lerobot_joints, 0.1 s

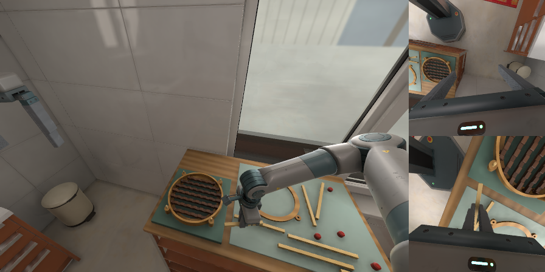R joints 83 41 -114 131 -113 73 5, 418 -180 88, 0 -1 -100, 100 -1 0, 11. L joints 128 67 -99 109 113 -110 45, 475 426 499, 0 0 -100, 0 100 0, 128. Torso joints 801. Base. Camera 143 -5 741, 80 -6 -59, -7 -100 0
{"right_j1.pos": 82.8, "right_j2.pos": 41.0, "right_j3.pos": -113.6, "right_j4.pos": 130.5, "right_j5.pos": -113.3, "right_j6.pos": 73.1, "right_j7.pos": 5.1, "right_grip.pos": 9, "left_j1.pos": 128.3, "left_j2.pos": 67.2, "left_j3.pos": -98.9, "left_j4.pos": 108.9, "left_j5.pos": 113.1, "left_j6.pos": -110.0, "left_j7.pos": 44.6, "left_grip.pos": 100, "t1.pos": 800.6, "forward.pos": 0.0, "left.pos": 0.0, "turn_left.pos": 0.0}

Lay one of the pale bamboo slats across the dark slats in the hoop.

{"right_j1.pos": 84.9, "right_j2.pos": 38.6, "right_j3.pos": -113.7, "right_j4.pos": 127.8, "right_j5.pos": -110.8, "right_j6.pos": 71.6, "right_j7.pos": -8.2, "right_grip.pos": 0, "left_j1.pos": 128.3, "left_j2.pos": 67.3, "left_j3.pos": -98.9, "left_j4.pos": 108.9, "left_j5.pos": 113.1, "left_j6.pos": -110.0, "left_j7.pos": 44.6, "left_grip.pos": 100, "t1.pos": 800.7, "forward.pos": -0.2, "left.pos": -0.2, "turn_left.pos": 0.0}
